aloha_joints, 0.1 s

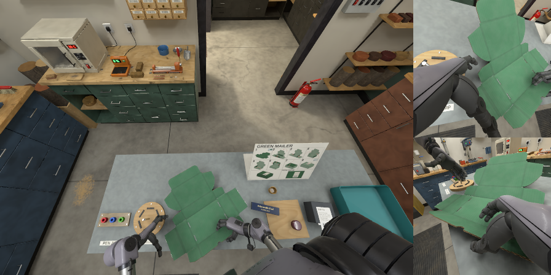R joints -43 -2 93 76 -46 -57, 65 -56 34, -18 68 -71, 96 27 1, 60, tips 15 9 124, 24 84 125, 5 84 125, -11 40 66, -27 38 59. L joints -23 15 107 49 -83 5, 209 212 116, -61 -49 -62, -79 29 54, 96, tips 15 37 107, 29 -132 104, 5 -133 105, -19 -133 101, -45 -125 82. Torso joints 739. Base. Camera 217 -29 973, 41 -21 -89, -46 -89 0
[-0.394, 0.270, 1.870, 0.855, -1.453, 0.091, 1.00, 0.015, 0.037, 0.107, 0.029, -0.132, 0.104, 0.005, -0.133, 0.105, -0.019, -0.133, 0.101, -0.045, -0.125, 0.082, -0.759, -0.029, 1.630, 1.331, -0.802, -1.000, 0.62, 0.015, 0.009, 0.124, 0.024, 0.084, 0.125, 0.005, 0.084, 0.125, -0.011, 0.040, 0.066, -0.027, 0.038, 0.059, 0.739, 0.000, 0.000, 0.000]

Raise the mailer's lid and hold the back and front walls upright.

[-0.394, 0.270, 1.870, 0.855, -1.454, 0.091, 1.00, 0.016, 0.037, 0.107, 0.029, -0.132, 0.104, 0.005, -0.134, 0.105, -0.019, -0.133, 0.101, -0.045, -0.125, 0.082, -0.727, -0.025, 1.581, 1.351, -0.796, -1.025, 0.63, 0.014, 0.009, 0.124, 0.024, 0.084, 0.125, 0.005, 0.084, 0.125, -0.011, 0.040, 0.066, -0.027, 0.037, 0.059, 0.739, 0.000, 0.000, 0.000]
